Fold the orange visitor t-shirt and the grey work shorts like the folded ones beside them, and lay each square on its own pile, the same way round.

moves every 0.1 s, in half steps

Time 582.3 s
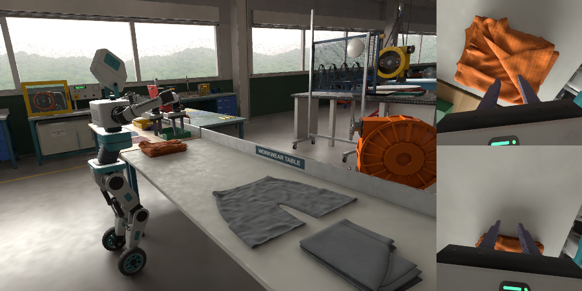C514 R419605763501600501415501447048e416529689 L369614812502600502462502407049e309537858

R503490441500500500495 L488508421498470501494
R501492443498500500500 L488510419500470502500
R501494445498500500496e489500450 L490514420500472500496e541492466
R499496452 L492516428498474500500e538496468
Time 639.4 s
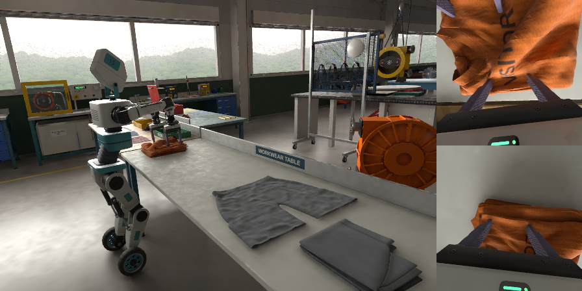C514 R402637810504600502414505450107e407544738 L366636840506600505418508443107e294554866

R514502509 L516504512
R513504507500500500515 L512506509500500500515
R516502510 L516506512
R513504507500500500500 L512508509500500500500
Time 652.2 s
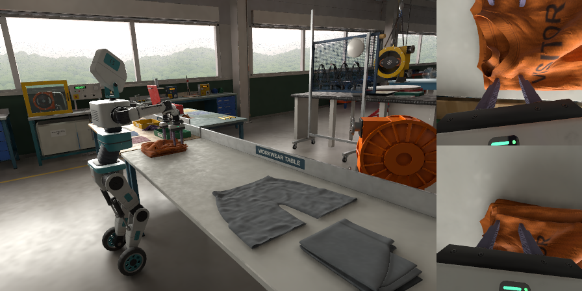C514 R408638815500600500415500448053e404549744 L382637853500600500426500433053e308556860

hold
R497506497500500500492 L500510502500500500490
R498508500 L500510502500500500494
R498508500500500500494 L500510502500500500490
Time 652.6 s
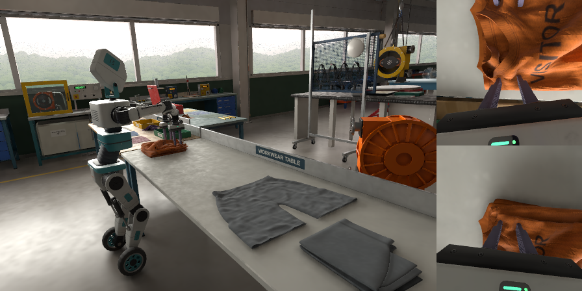C514 R407638815500600500415500448034e405549743 L381638853501600500426500433044e308556860

hold
R499508498500500500495 L500510502502500500490
R497508497 L501510502501500502491
R497510497498500500493 L501510502500500502490
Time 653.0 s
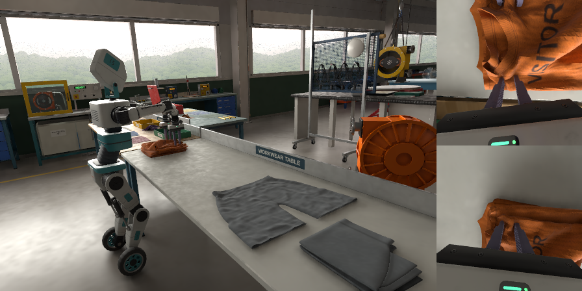C514 R407638814500600500415501448024e405549742 L382638853500600500426500433028e308556860

R497510497 L501510502500500500495
R497508497500500502494 L500510502500500498490
hold
R497510497500500500493 L501510504500500500493
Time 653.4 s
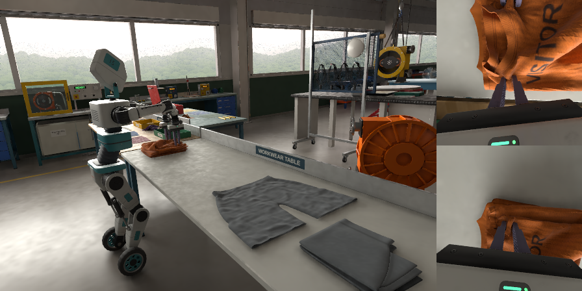C514 R406638814500600500414500448014e405549742 L381638853501600500426500433014e308556860

hold
R495508497498498501493 L500512502500500500493
R493510496498498501493 L500512502502500500493
R495510497
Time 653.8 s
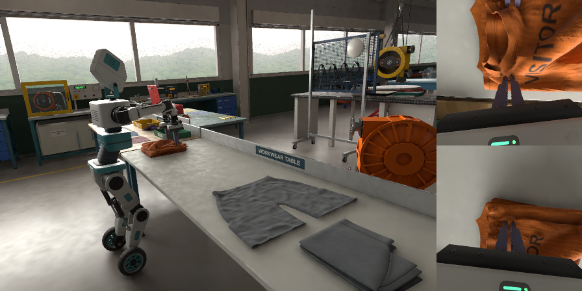C514 R406638814501600500415501448008e405548742 L382638853501600500426501433009e308556860

hold
hold
R495510497
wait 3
R497506497 L500508502
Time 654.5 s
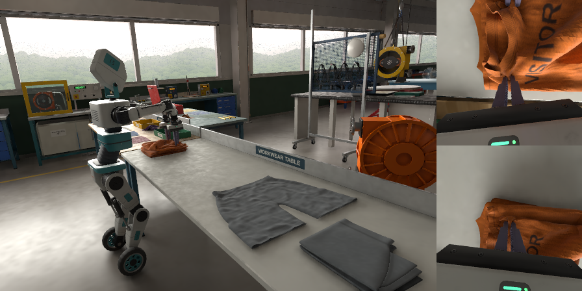C514 R405638814501600501415501448008e405548742 L382638853501600500426501433009e308556860

R497502497 L500504502
R497496497 L500496502500498502500
R497488495497502503500 L499488504
R501482496 L501482504498500500500
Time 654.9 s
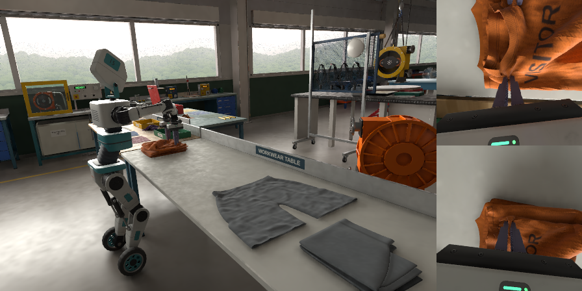C514 R405636813499600499414499448007e405547742 L381636853500600500426500433007e308555860

R503478497 L501480504498502500500
R503478495 L501480504500506500500
R504480493 L501480504500508500500
R506480491 L501480506500510500500
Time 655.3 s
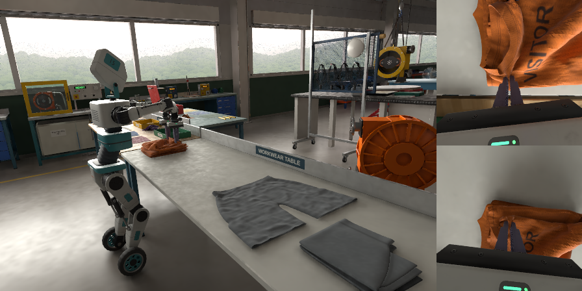C514 R406631812499600499414499448007e406545740 L382631854500600499423499436006e308554860

R509482490 L500480508500510500500
R509484486 L500482508500510500500
R509486486 L500486508502510500500
R507490489 L501492506502508500500
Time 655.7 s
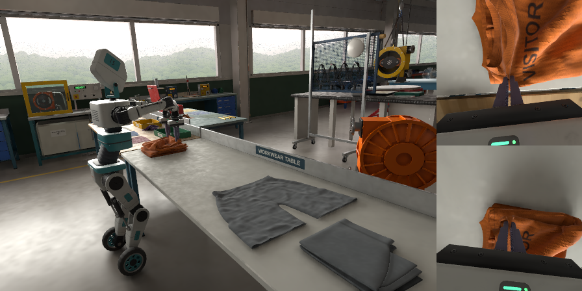C514 R408627809499600499414499448007e408542737 L382628856500600500418500442006e307552860

R506494493 L499494506
L499498504500502500500
hold
hold
R500502498
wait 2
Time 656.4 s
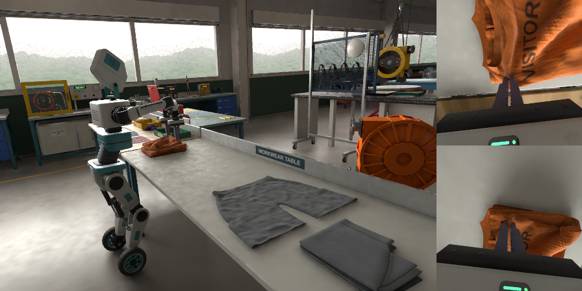C514 R408627809499600499414499448007e408542736 L382627856500600499417499444006e307552860

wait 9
R500498498 L498496501
R500492498 L498492501
R500486498 L496486499
R499480498 L496480499e496480501
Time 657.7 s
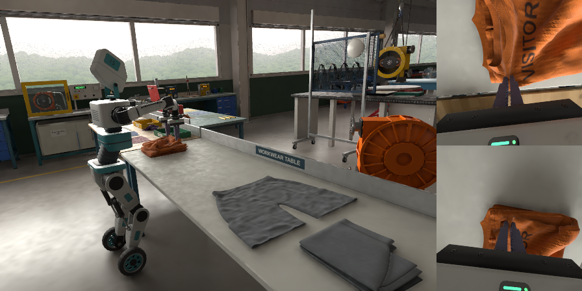C514 R408625809499600499414499448007e408541736 L381626856500600499417499444006e307551861

R497474497 L494472499e498480501
R495468495 L493466496e493482503
R493464494 L491464494502502500500
R493464494500498498500 L491462494
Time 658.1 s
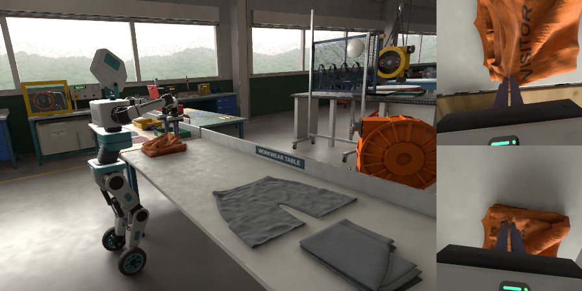C514 R407619808499600499414499448007e408537734 L380619855500600500417500444006e305547861

R494464492 L489462493
R492464492 L487462493
R489464493 L487464493
R487464493 L485464492
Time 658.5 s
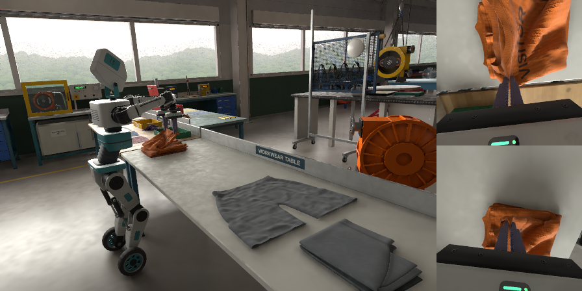C514 R405611806500600500415500448007e408532732 L378611853500600500417500444006e303544862

R488464491 L486464491
R488466489 L484466490
R484466488 L482466490500502500500
R484466488 L480466489
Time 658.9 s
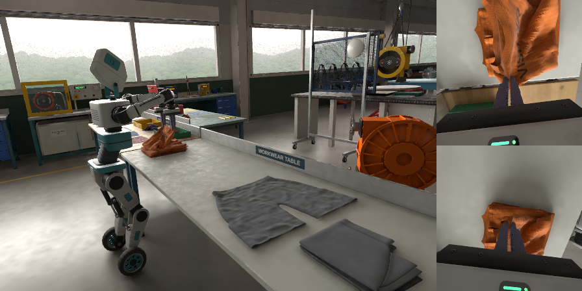C514 R402603804500600500415500448007e408528730 L374603851500600500417500445006e300540863

R482468488 L480468489e487478501
R484470490 L482470490
R484474490 L482476490
R488480491 L486482491
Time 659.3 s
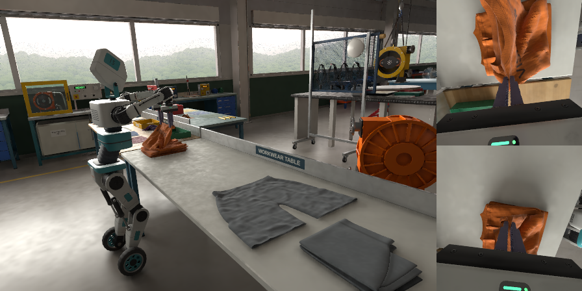C514 R398596802500600500415500448007e407524728 L371597848500600500416500445006e297537863

R491488494 L489488493
R495492495 L495492497
L498496500
hold
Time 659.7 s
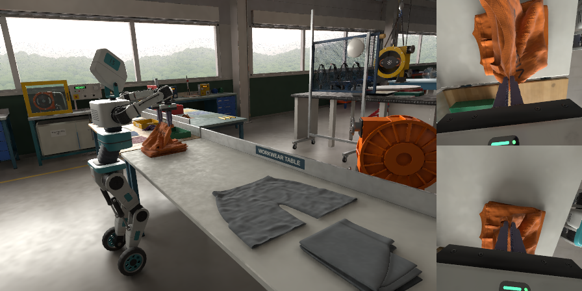C514 R397594801500600500415500448007e407523727 L369595847500600500416500445006e296536863

hold
hold
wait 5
R499498498 L496498499
R495496497 L492496498
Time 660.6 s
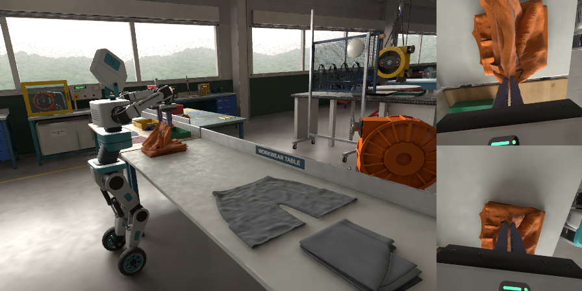C514 R397594801500600500415500448007e407523727 L369595847500600500416500445006e296536863

R489492493e495486495 L489492495
R484488490 L483490492
R478484487 L478486487
R475480486 L473484485
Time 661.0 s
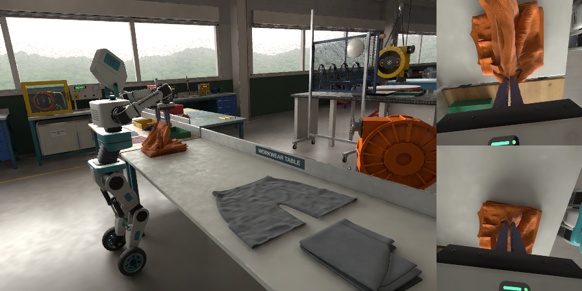C514 R393591799500600500415500448007e407520725 L365592845500600500416500445006e293535864

R469480483 L469482483
R464478479 L466480480
R464476477 L464480479
R464478477 L464482479500500502500
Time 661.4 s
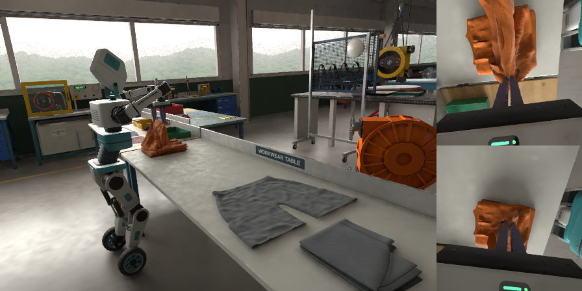C514 R385586794500600500415500448007e406517723 L357588840500600500416500445006e288534865

R464480479 L464484479e477486501
R464482479 L464484479
R464482477 L462484479
R462482477 L462484477
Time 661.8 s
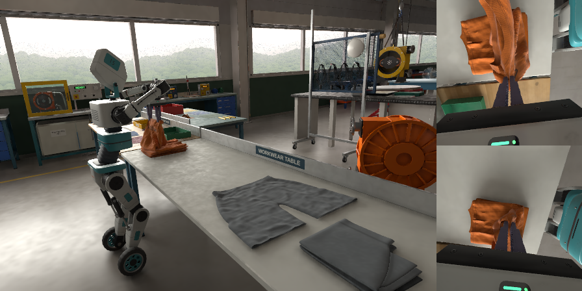C514 R377582790500600500415500448007e405514720 L349585836500600500416500445006e283532866

R462484477 L462486477
R462486477 L464486479
R462486477e490478491 L464486479
R462484479 L462488477
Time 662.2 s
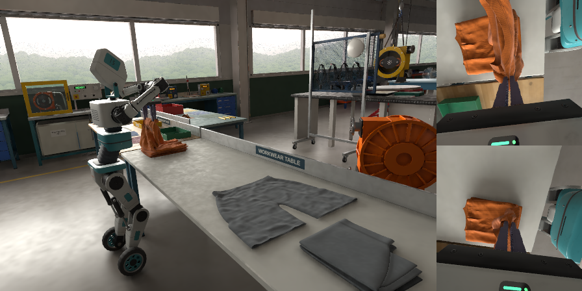C514 R369579785500600500415500448007e403510718 L341582831500600500416500445006e278531866

R460486476 L462488477
R462488477 L462488477
R466488478 L466490478
R470490481 L470492481
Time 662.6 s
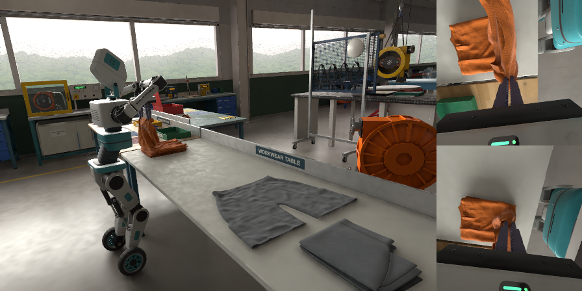C514 R361576780500600500415500448007e401506717 L334579825500600500417500445006e273530866

R473494483 L475494486
R478496487 L480496489
R486496491 L485496492
R493496494 L491498494
